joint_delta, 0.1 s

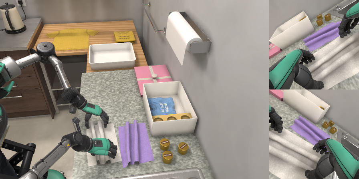R joints 110 45 -115 110 58 -48 77, 542 -85 42, -1 17 -99, 99 12 1, 67, tips 15 6 124, 21 88 125, 4 88 125, -13 89 121, -28 91 109. L joints 101 47 -104 117 50 -61 86, 514 79 39, 0 -17 -99, -100 -1 0, 72, tips 15 -3 125, 21 -90 126, 4 -90 125, -12 -91 122, -28 -92 108. Torso joints 233. Base. Camera 606 -669 890, 11 76 -64, 99 -14 0

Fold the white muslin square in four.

R485500498501471507517501t500499500i500500500m500499500r500500500l500500500 L488500495500478507510499t500501500i500500500m500500500r500500500l500500500
